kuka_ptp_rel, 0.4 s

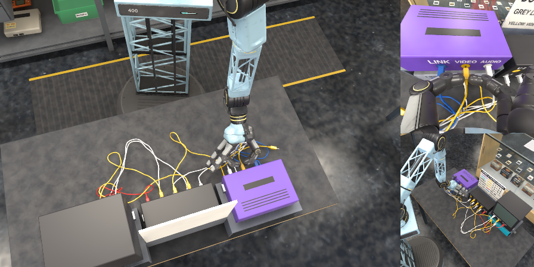R joints -37 60 3 117 31 -49 82, 670 371 134, 75 14 -65, 23 -97 5, 6, tips 0 -17 158, 30 126 156, 0 12 160, -30 126 155. Torso joints 765. Base. Camera 1095 137 1374, -41 5 -91, 0 100 6

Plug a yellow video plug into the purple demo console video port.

PTP_REL {A1 0.01, A2 -0.07, A3 -0.01, A4 -0.09, A5 0.05, A6 0.14, A7 -0.09}
GRIP(0.0)
